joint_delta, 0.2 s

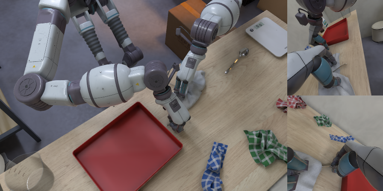R joints 112 44 -69 107 54 -84 56, 808 -131 875, -4 0 -100, 100 4 -4, 0, tips 19 46 153, 30 63 154, 6 60 150. L joints 108 41 -66 115 74 -70 13, 692 5 878, 0 0 -100, -54 84 0, 52, tips 21 -22 153, 30 -94 155, 6 -94 154. Torso joints 279. Base. Camera 1069 -467 1790, -41 29 -87, 58 82 0

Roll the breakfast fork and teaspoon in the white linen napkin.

R500500499500499499500500t498530487i499488495m501487492 L497500499500497502499501t500500500i500500500m500500500 B500500500
